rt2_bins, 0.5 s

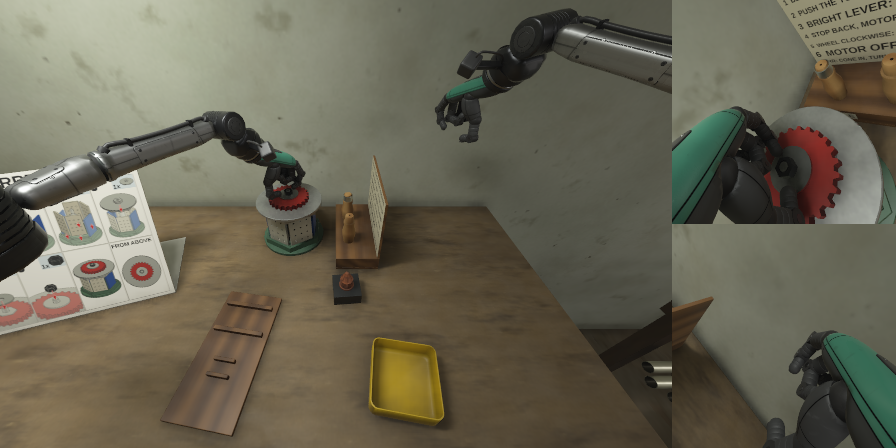R 679 -261 278, 8 -8 -99, 94 34 5, 32, tips 16 14 108, 16 80 109, 6 43 74, -10 40 66, -21 39 59. L 658 123 139, 0 -1 -100, -74 67 -1, 20, tips 16 -22 106, 17 -69 108, 7 -44 73, -10 -40 65, -22 -40 57. Base. Head 0 36. Camera 124 0 498, 76 0 -65, 0 -100 0

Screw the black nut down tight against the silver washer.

0 128 128 128 128 128 128 170 128 128 128 128 128 128 128 128 128 128 128 128 128 128 128 128 129 138 128 128 128 211 129 126 128 128 128 128 128 128 129 128 128 128 128 128 129 128 128 128 128 128
